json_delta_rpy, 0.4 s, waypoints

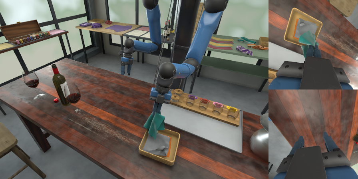R 337 -260 132, 26 0 -97, 97 0 26, 70. L 638 184 185, 30 -1 -95, 43 -89 15, 6. Base. Camera 1130 426 724, -64 -49 -59, -60 80 -1

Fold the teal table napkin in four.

{"right": {"position": {"x": -0.1, "y": -0.2, "z": 0.0}}, "left": {"position": {"x": -7.8, "y": -12.6, "z": 0.4}, "rotation": {"roll": 3.9, "pitch": 2.3, "yaw": -15.6}, "grip": 0.08}, "base": {"forward": 0.0, "left": -0.1, "turn_left": 0.0}}
